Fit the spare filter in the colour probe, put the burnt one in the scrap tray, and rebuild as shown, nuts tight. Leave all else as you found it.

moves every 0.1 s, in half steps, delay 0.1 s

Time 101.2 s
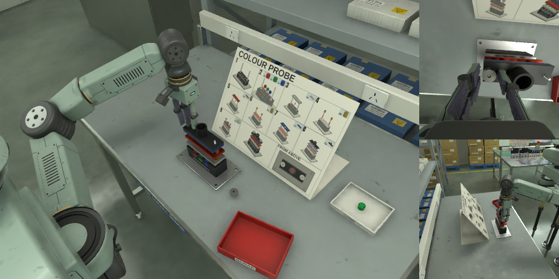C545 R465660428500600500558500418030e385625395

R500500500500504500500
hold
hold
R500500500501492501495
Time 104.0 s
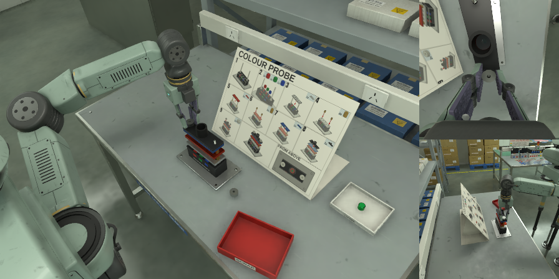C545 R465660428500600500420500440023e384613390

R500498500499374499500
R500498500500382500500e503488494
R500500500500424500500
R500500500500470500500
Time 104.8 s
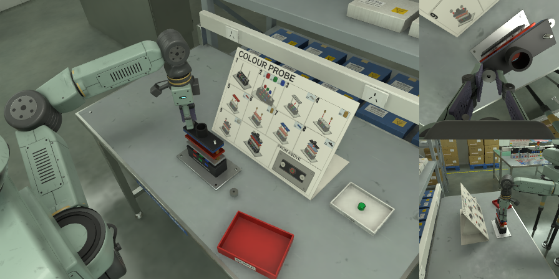C545 R465660428500600500509500400023e384611389

hold
hold
R500500500500508500500
R500500500500550500500
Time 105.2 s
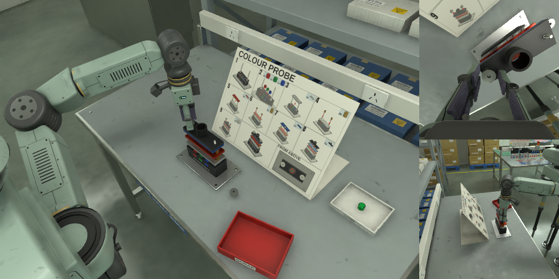C545 R465660428500600500509500400033e384611389

R500500500500596500500e500538520
R500500500500618500500
R500500500500624500500
R500500500500626500500
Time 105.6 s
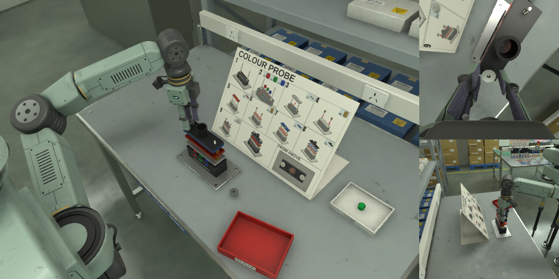C545 R465660428501600500446500416033e384618393

R500500500500626500500
R501500501501624501500e503506503
R500500500501624501500
R500500500500626500500e499492496
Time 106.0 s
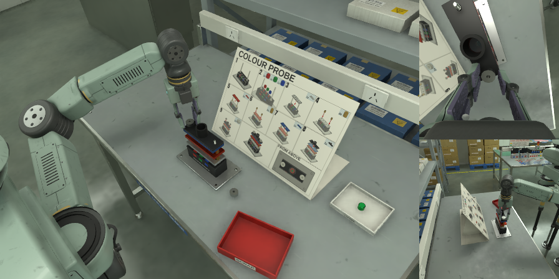C545 R465660428500600500401500490033e384622394

R500502500499626499500
R500500500500626500500e500490497
R501500499500626500500e499498499
R500498500500626500500e500494497
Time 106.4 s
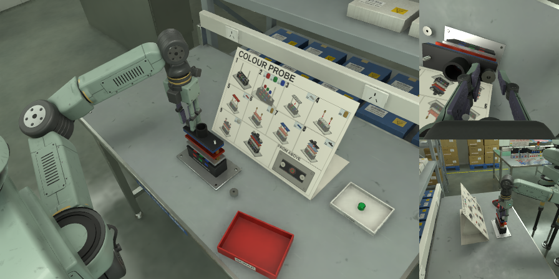C545 R465660428500600500430500572033e384621394

R500500500500624500500e499498499
R500500500500622500500
R500500500500624500500e500500500
R500502500500624500500e500502500
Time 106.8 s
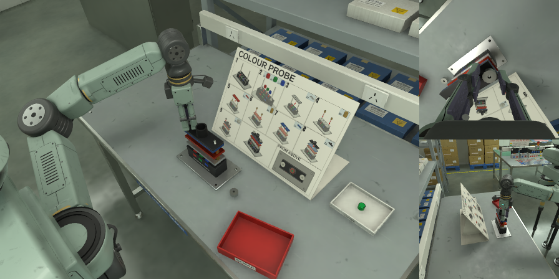C545 R465660428500600500512500599033e385622394

R500500500501624499500e497496497
R500500500500624500500e499498499
R500500500500626500500e500500500
R500500500500624500500e500498500
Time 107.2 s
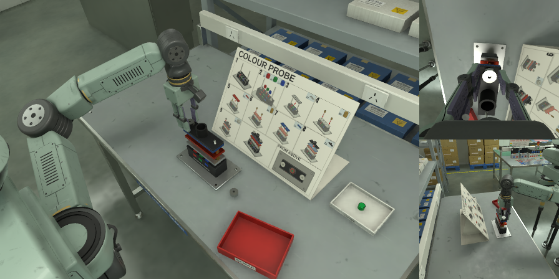C545 R465660428500600500579500562033e384621394

R500500500500624500500
R500500500500626500500e500494497
R500500500500626500500
R500498500500624500500e503512506
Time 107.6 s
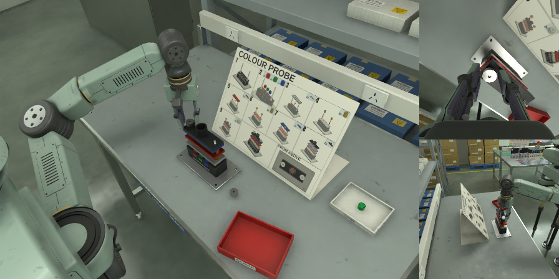C545 R465660428500600500595500467033e384622394

R500500500500618500487
R501502501500576500500
R500502500500528500500
hold
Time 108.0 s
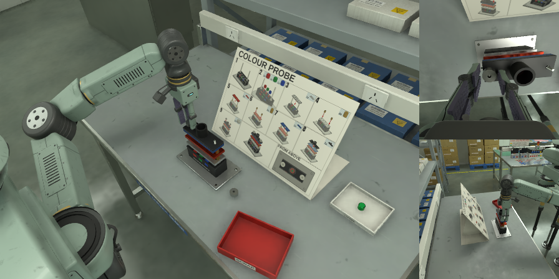C545 R465660428500600500554499416026e385625395

hold
hold
R500498500500492500495
R500498500500450500500
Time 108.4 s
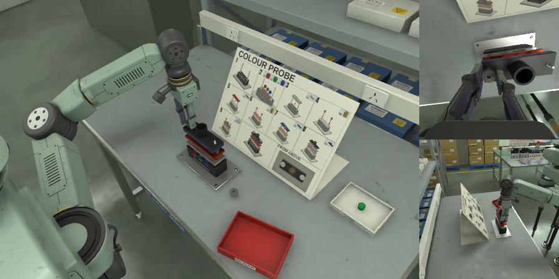C545 R465660428501600500554499416024e385625395

R499498501500406500500
R497498500501380501500
R497498500499374501500
R497498500499374501500e498458482
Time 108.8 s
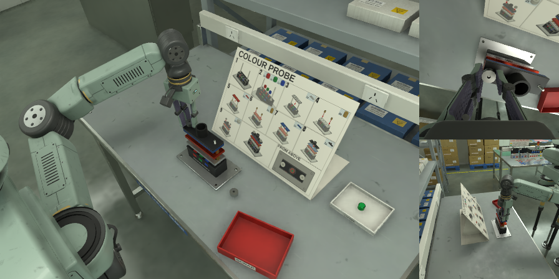C545 R465660428501600500590499456023e384622394

R499498499499372501500
R499498499500374500500
R499498499499374501500e500480492
R499498499499374501500e500492497
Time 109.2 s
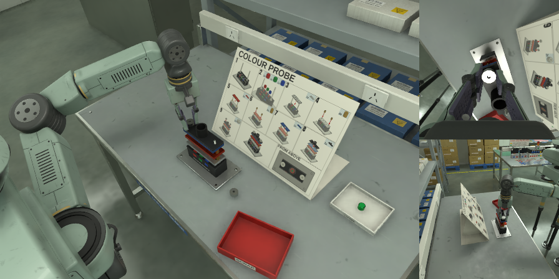C545 R465660428501600500585499552023e384613390

R499498499499374501500e500504503
R499498499500374500500e501496499
R499498499500374500500e501502501
R499498499499376501500e501498499
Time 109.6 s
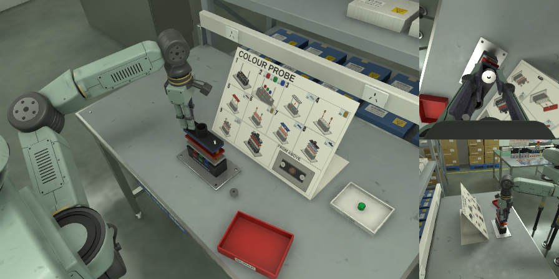C545 R465660428500600500511500599023e384613390

R499498499499376501500e500506503
R499498499500376500500
R499498499500378500500e501500501
R500498500500376500500e500500500
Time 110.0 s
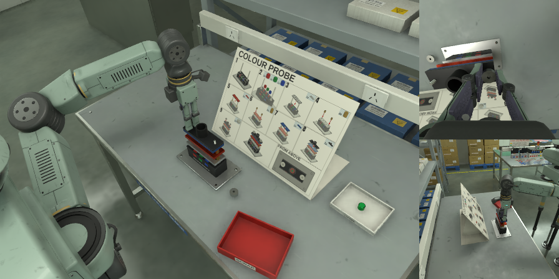C545 R465660428500600500430500571023e384612390

R500498500500376500500e500506503
R500498500500374500500e501496499
R500498500500376500500e501502501
R500498500500374500500e500496497
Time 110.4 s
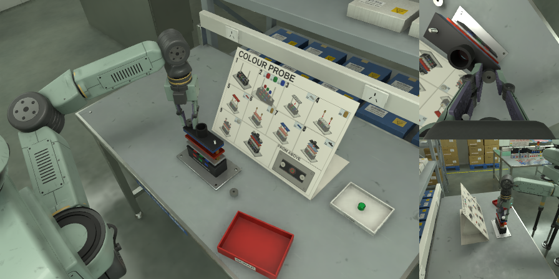C545 R465660428500600500401500490023e384613390

R499498501500376500500e499502501
R499498501500376500500e497496497
R499498501500374500500e499502501
R499498501500376500500
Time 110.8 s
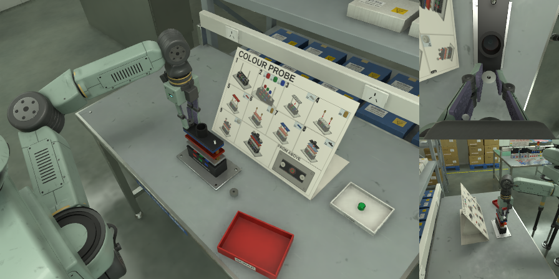C545 R465660428500600500445500417023e384613390

R497498500500382500500e500488494
R497498500500424500500
R497498500500468500500
hold
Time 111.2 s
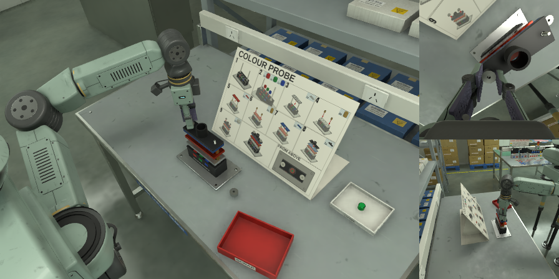C545 R465660428501600500508500400023e384611389

hold
R497498500499502501510
hold
hold
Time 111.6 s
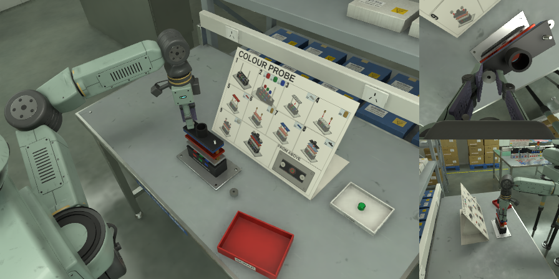C545 R465660428500600499509499400027e384611389

hold
R500500500500508500500
R500500500500550500500
R500500500501594499500e499536516
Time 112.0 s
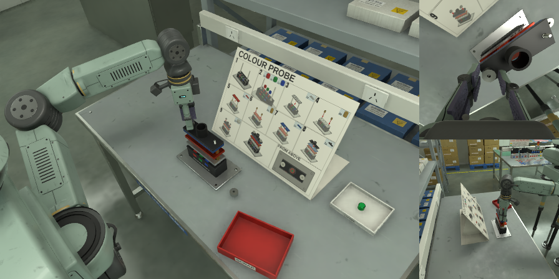C545 R465660428500600499507499400033e384611389

R501502501501618499500
R500502500500622500500
R501500499501628501500
R500500500501624501500
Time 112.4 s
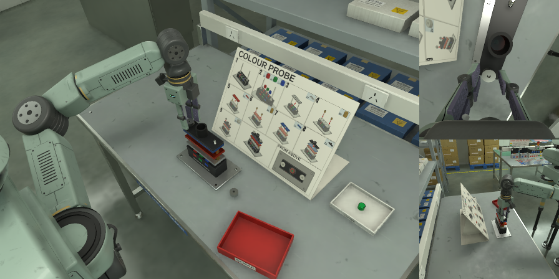C545 R465660428500600500428500430033e384620393

R500500500500624500500e501508504
R500500500500626500500
R500500500500624500500e500492497
R500502500500626500500
